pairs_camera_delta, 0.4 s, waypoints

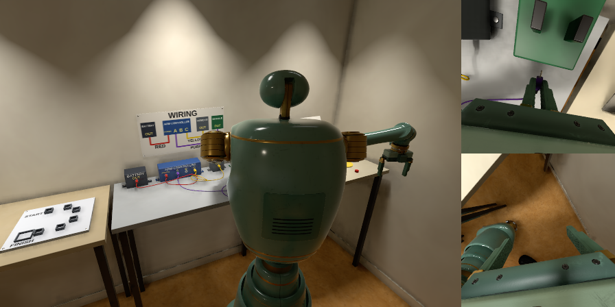R 787 98 1135, 1 93 38, 100 0 -1, 110. L 85 55 1429, 0 93 36, 91 -15 38, 11. Base. Camera 646, 0 -93 -38

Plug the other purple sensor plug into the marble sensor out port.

R: position x=+0 y=+0 z=+0 rotation rx=+0.0 ry=+0.0 rz=+0.0 | L: position x=-3 y=+5 z=+10 rotation rx=+0.7 ry=+0.7 rz=+0.2 grip=-11 | base forward=+0 left=+0 turn_left=+0.0
